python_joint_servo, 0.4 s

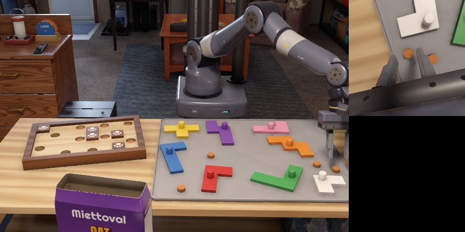R joints -35 63 38 -11 65 38, 648 368 921, 31 0 -95, 1 -100 0, 36. Torso joints 480. Base. Camera 1685 -47 1548, -90 -4 -44, -4 100 -1
arm.servo_j([-0.615, 1.098, 0.660, -0.193, 1.131, 0.665])
arm.gripper.move(0.036)
torso.move(0.480)
base.move(0.000, 0.000, 0.000)

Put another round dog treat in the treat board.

arm.servo_j([-0.614, 1.105, 0.662, -0.194, 1.122, 0.668])
